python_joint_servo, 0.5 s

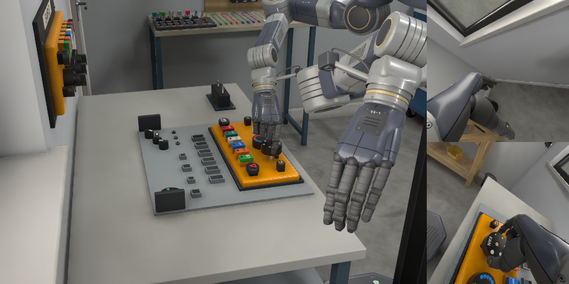R joints 51 84 -108 108 98 -42 -32, 389 -79 74, 0 0 -100, 16 99 0, 32, tips 15 15 124, 15 80 125, 7 45 63, -10 42 56, -22 42 51. L joints -2 82 58 91 -58 -93 -35, 473 506 282, 0 0 -100, -73 -68 0, 96, tips 15 12 123, 21 -106 124, 4 -106 125, -13 -107 122, -28 -104 102. Torso joints 609. Base. Camera 785 1051 673, -18 -88 -45, -98 21 -1
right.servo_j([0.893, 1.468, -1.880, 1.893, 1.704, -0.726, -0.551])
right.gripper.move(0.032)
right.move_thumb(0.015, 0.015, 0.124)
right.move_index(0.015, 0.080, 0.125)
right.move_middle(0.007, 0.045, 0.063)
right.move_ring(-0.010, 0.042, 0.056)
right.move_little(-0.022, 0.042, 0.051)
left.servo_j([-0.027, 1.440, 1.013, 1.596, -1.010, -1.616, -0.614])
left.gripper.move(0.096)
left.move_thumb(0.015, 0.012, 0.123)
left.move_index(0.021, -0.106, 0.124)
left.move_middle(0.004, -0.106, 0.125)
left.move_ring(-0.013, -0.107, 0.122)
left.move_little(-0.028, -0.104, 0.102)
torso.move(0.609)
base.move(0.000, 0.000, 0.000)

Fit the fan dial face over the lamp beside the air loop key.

right.servo_j([0.885, 1.455, -1.910, 1.876, 1.701, -0.709, -0.571])
right.gripper.move(0.017)
right.move_thumb(0.016, 0.037, 0.120)
right.move_index(0.017, 0.059, 0.122)
right.move_ring(-0.011, 0.042, 0.056)
right.move_little(-0.021, 0.041, 0.052)
left.servo_j([-0.026, 1.442, 1.011, 1.594, -1.012, -1.618, -0.614])
torso.move(0.608)
